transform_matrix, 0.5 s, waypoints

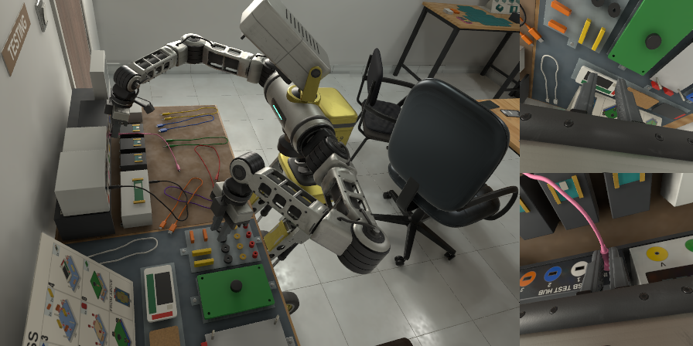R 591 -199 131, 29 -1 -96, 2 100 0, 10. L 354 299 184, 25 7 -97, -25 97 0, 26. Base. Camera 523 796 902, -32 -65 -69, -94 30 15
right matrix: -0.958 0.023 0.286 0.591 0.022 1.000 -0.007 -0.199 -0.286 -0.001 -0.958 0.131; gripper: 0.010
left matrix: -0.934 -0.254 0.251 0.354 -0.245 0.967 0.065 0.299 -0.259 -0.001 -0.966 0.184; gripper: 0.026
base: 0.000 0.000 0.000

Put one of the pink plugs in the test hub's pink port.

right matrix: -0.956 0.023 0.292 0.589 0.023 1.000 -0.005 -0.199 -0.292 0.002 -0.956 0.135; gripper: 0.022
left matrix: -0.934 -0.254 0.251 0.354 -0.245 0.967 0.065 0.300 -0.259 -0.001 -0.966 0.185
